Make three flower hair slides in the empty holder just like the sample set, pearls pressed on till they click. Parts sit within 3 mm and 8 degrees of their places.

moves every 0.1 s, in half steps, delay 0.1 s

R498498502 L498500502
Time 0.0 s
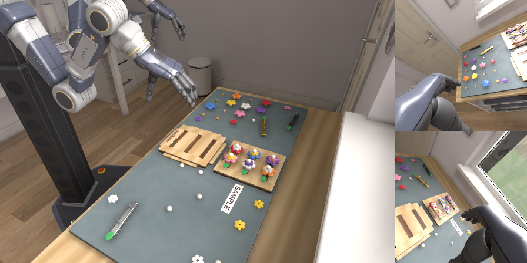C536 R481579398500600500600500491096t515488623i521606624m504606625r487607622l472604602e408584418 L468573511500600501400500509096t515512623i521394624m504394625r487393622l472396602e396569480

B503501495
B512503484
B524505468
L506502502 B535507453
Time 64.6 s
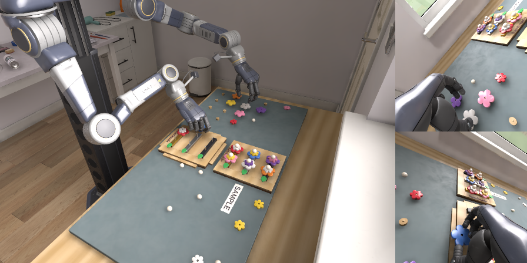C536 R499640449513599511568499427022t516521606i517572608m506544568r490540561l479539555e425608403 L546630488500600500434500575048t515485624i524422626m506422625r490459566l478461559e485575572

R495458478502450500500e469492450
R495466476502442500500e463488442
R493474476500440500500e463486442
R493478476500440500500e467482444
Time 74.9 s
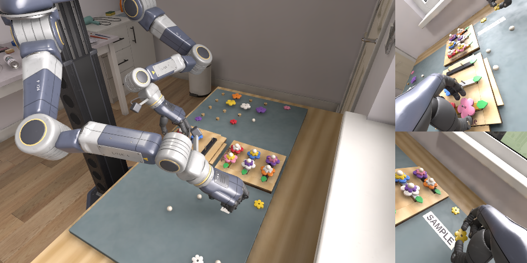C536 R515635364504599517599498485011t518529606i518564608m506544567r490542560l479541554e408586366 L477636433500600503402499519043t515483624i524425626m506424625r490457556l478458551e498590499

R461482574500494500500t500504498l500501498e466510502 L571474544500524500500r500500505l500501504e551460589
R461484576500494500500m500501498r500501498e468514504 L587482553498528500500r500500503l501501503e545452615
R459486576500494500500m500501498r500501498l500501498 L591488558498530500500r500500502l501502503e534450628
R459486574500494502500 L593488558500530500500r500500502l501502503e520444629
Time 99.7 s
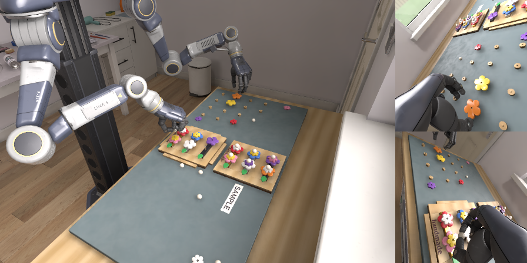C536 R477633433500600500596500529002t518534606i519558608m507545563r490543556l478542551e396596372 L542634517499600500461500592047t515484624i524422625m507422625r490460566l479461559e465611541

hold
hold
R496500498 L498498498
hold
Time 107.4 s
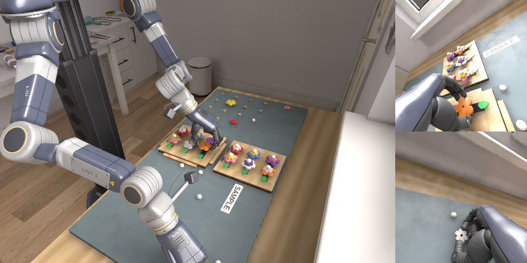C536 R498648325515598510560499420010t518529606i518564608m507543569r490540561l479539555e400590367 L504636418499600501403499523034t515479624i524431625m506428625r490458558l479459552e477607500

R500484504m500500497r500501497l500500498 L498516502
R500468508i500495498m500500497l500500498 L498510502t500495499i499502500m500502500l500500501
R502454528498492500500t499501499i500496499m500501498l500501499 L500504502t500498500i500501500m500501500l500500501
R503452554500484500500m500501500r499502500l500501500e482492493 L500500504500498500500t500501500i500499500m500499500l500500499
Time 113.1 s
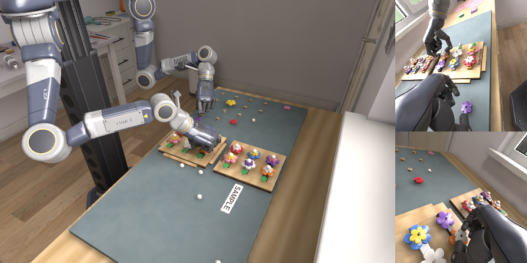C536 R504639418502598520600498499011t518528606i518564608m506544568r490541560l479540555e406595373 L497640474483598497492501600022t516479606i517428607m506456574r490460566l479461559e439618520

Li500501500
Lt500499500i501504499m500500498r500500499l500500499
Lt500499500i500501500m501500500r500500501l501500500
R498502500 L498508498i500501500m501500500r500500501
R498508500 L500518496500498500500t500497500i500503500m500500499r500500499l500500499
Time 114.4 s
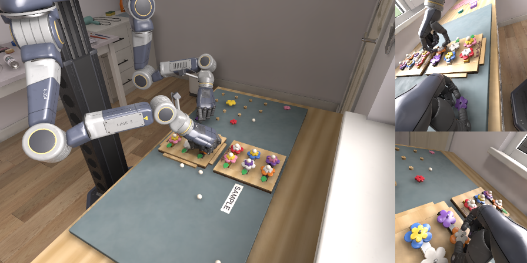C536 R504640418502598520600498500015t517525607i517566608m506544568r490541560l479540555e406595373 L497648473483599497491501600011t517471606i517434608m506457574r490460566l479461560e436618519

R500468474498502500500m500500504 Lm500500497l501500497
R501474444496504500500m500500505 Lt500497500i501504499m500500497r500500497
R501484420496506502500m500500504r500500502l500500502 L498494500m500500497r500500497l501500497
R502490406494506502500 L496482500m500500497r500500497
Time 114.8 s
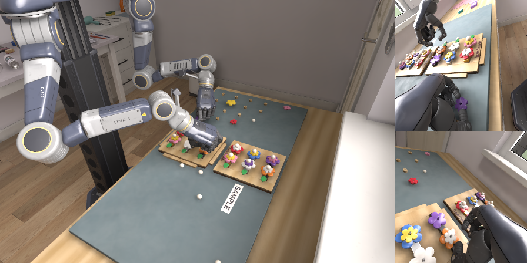C536 R504634410502598518600498498014t517527607i517567608m506544572r490541562l479540556e404591369 L497648473483598497491501600011t518472605i518435607m506457571r490460563l479461557e436619519

R502492400494506502500m500500502r500500502l500500502e483472477 L496466492500498500500t500496499i500505499m500500497r500500497l501500498
R502494398494508500500r500500502e487472477 L497454484500494500500m500500497r500500497l500500498
R502496398494508500500 L494452468500490500500
R502496400494506502500l500499501 L491456449500486500500i501506498m500500497r500499497l500500498
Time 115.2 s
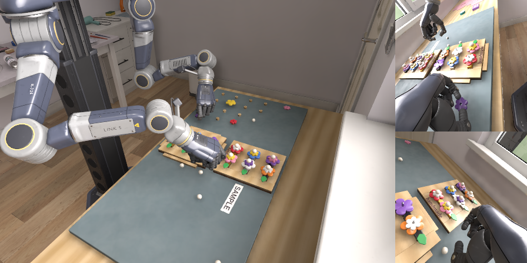C536 R505633387503599514600499492013t517527607i517567608m506544574r490541565l478540559e401586364 L497641470483598497488501599010t518471606i518436608m506456567r491460559l479461554e439619521

R502498400492506502500r500499501 L490460435500482500500
R504498400492508502500e503478488 L488466429498480500500
R502500402494508502500l501500500e507478488 L488472427498478500500m500499498r499499499l500499499
R502500400494508500500e511480489 L487476425498478500500
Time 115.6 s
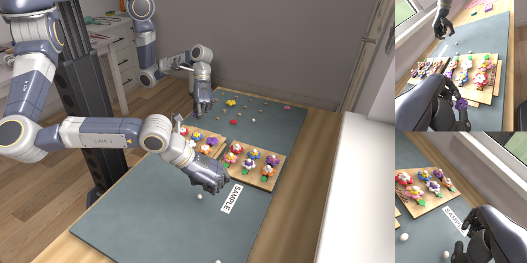C536 R506633364502600509599499487013t517527607i517567608m506544574r490540566l478539559e401581361 L495633455483598495475501597010t518471607i518436608m506456565r491459557l479461553e445618523

R502502400492506502500 L487480423498478500500
R504502402492506502500 L489482423500478500500m500499499r500499499l500499499e566492504
R504504402494508502500 L489486425500478500500e568488498
R504506404494508502500 L488490429498478500500e561488488
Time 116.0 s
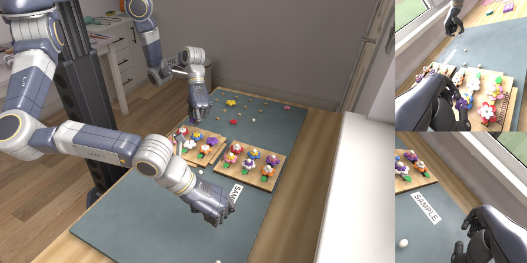C536 R507634342501600504598500482013t517527607i517567608m506544574r490540566l479539559e406577360 L492629438484599493459500591011t518471607i518436608m506455563r490458556l478460551e459617524

R503508414492506500500 L490498441498482500500
R500512428494506500500 L491506455498486500500
R499518454 L493512476498490500500
R499522482 L496516494
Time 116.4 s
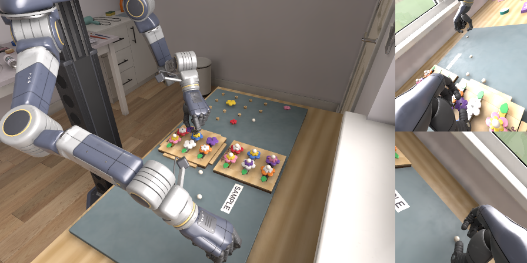C536 R508637323500600501597500477013t517527607i517567608m506544574r490540566l479539559e413576361 L490629426485598491449501586011t518471607i518436608m506455563r490458556l478459551e465615520

R500516500498500500500 L498514502
hold
hold
R498498502
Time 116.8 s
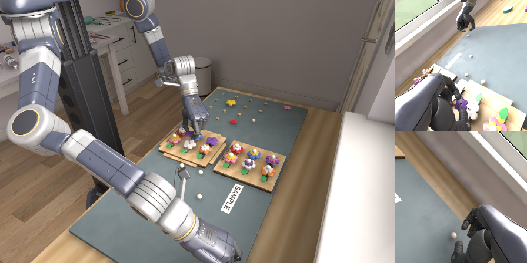C536 R508640322500600500597500478013t517527607i517567608m506544574r490540566l479539559e414577362 L490632425486598490448501585011t518471607i518436608m506455563r490458556l478459551e464616520

hold
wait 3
R500498504 L500498504
R500496506
hold
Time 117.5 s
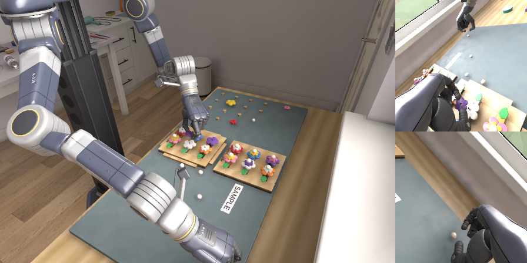C536 R508640322500600500597500477013t517527607i517567608m506544574r490540566l479539559e414577362 L490631426486598490448501585011t518471607i518436608m506455563r490458556l478459551e464616520

hold
R502508504 L496514500500498504500
R508520504 L494526498500494508500
R508528504 L494528500
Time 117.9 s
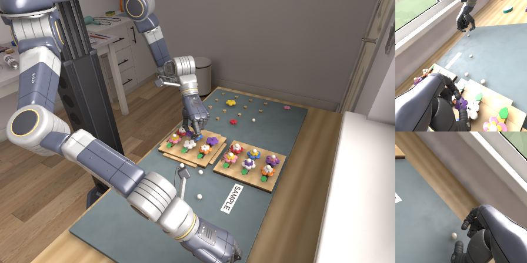C536 R508641323500600500597500477013t517527607i517567608m506544574r490540566l479539559e415577363 L490634425484598490447500584011t518471607i518436608m506455563r490458556l478459551e462616521

R504532502t500504500i500495500 L498522502
R500528502t500505500 L498516504
R498518502i500494500 L500510502
R498508504i501494500 L500508502
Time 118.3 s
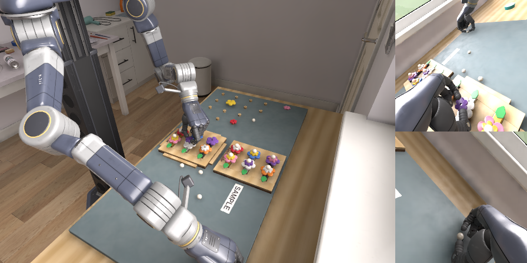C536 R509648323500600500597500478008t517531607i518563608m506544574r490540566l479539559e418579365 L489638425482598489445499584011t518471607i518436608m506455563r490458556l478459551e460617521

Ri501494500 L500506502
R498502504t500501500
Rt500501500i500499500
Rt500501499i500498499m500500499
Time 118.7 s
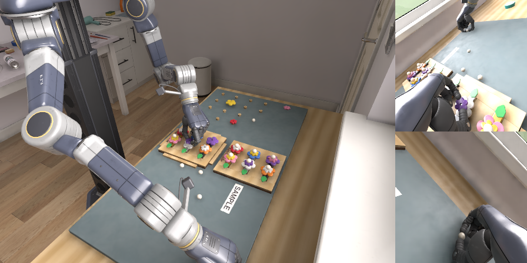C536 R510648323501600500597499477004t517532607i518559608m506544574r490540566l479539559e418579365 L489639425482598489445499584011t518471607i518436608m506455563r490458556l478459551e459617521

Rt501503497i501496497m500500497r500500497l500500498
L498500502
Rt501504498i501494498m500500497r500500497l501500497 L498504502
Rt500503499m500500497r500500497 L500508502
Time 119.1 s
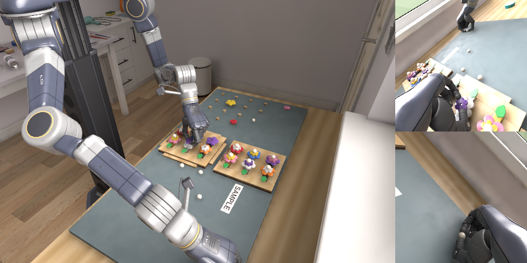C536 R510648323501600500597499477002t518534605i519558607m506544572r490540563l479539557e418580365 L489639425482598489445499584011t518471607i518436608m506455563r490458556l478459551e459617521

R496490504m500500497r500500497l501501498 L500508502
R496480504m500500497r500500497l500500498 L500506502t500497499i501504498r500499500l500499500
R499470510m500500497r500500497l500500498e489486487 Lt500499499i500502499
R499464520500498500500 L500500504500498500500t500501500i500499500r500501500l500501500
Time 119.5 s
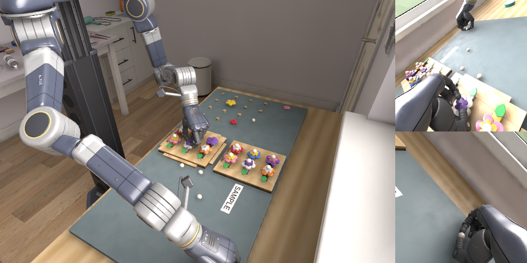C536 R509646323500600500597500477002t518534606i519557608m506544568r490540560l479540555e416578363 L489641425482598489445499584011t518471607i518436608m506455563r490458556l478459551e458617521

R498464536500494500500m500500497r500501497l500501498 Lt500502500i500498500r500501500l500501500
R497468550500492500500 L500494502500500500500t500504501i500496500
R496474562500490500500m500500497l500501498 L502482504t499505500i499496500
R496476566500490500500 L508470508500498500500t499503500i499496500m500501504r500500503l501500502
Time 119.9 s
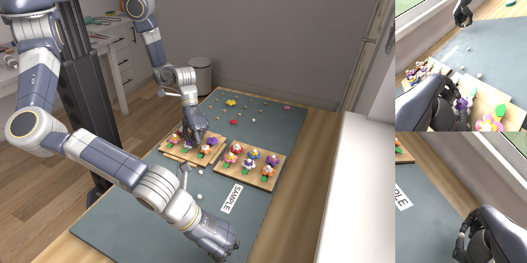C536 R509639331500600500598500482002t518534606i519557608m506544565r491541557l479540552e410578361 L490640425482598490445499583015t518474607i518433608m506455563r490458556l478460551e459617521

R496478570500490500500m500501498r499501499l500501499 L531474524500492500500m500501506r500501504l501501505
R496482572500488502500e484500497 L558484540500484498500t500501500i500498500r500501507l501501504
R498484572500488500500e488498497 L577490551500478498500m500500506
R496486570500488500500r500502499e490502499 L585494557500476500500m500500505r500500504l500500502
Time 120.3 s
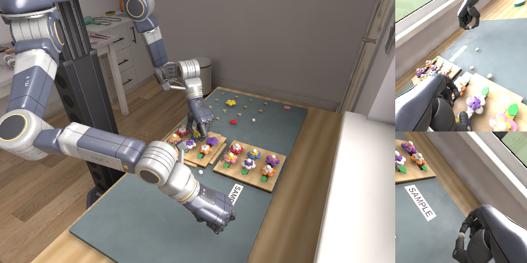C536 R508635346500600500600500490002t518534606i519557608m506545563r490542556l478541551e405578360 L499636431484598488438499578019t517477607i517430608m506456568r490460562l479461555e459617522

R496488572502488500500e494504502 L589496559500474500500m500501505
R496488572502490500500e496502500 L589496559500474498500r500500502l500500502
R496488570500490500500 L589496557500474498500l500500502
R496490570500488500500 L587496557500474498500r500500502
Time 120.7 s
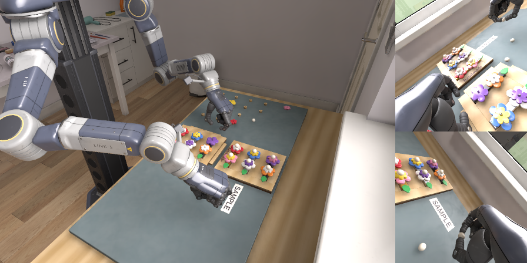C536 R507633362500600500600500498002t518534606i519557608m506545563r490543556l478541551e403579360 L518635443487598485424500565019t517477607i517429608m506457574r490460565l478461557e461616524

R496490572500488500500 L589496559500474498500l500500502e531490514
R496490572500488500500 L587498557500474498500l501500501
R496492572500488502500 L587498557500474498500
R496494572502488502500 L587498557500476498500
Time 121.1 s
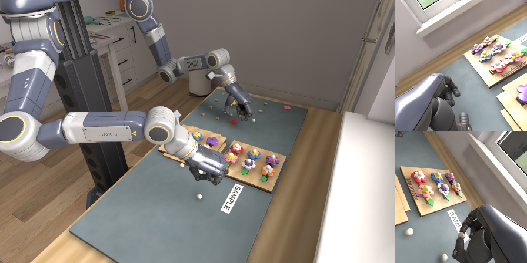C536 R506631377500600500600500507002t518534606i519557608m506545563r490543556l478541551e404581361 L538635456491598483413500549019t517477607i517429608m506457574r490459566l479461559e468614527

R496494572502490500500e514500503 L587500557500476500500
R496494570500490500500 L587500555500474498500
R496494570500488500500 L589498557502474498500
R496494570500488500500 L587498557502474498500
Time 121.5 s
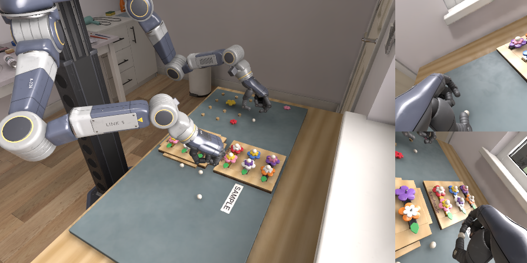C536 R506630393500600500599500516002t518534606i519557608m506545563r490543556l478541551e407581362 L558635468494598482405500531019t517477607i517429608m506457574r490459566l479461559e476610528

R496496572500488500500 L587500555500474498500
R496498570500488500500 L585502555500474498500e548470507
R496500564500490500500 L585502555500474498500
R495500556500492500500 L585502555500476498500
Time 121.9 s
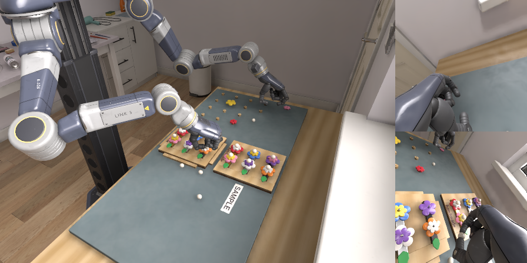C536 R505629408500600500597500525002t518534606i519557608m506545563r490543556l478541551e411583365 L578635481498598482401500512019t517477607i517429608m506457574r490459566l479461559e486604529

R495506544500494500500e516502507 L575504547502478498500
R496510530500494498500 L560508538502482498500
R497514514 L535516524500488498500
R498514506 L513520509500494498500
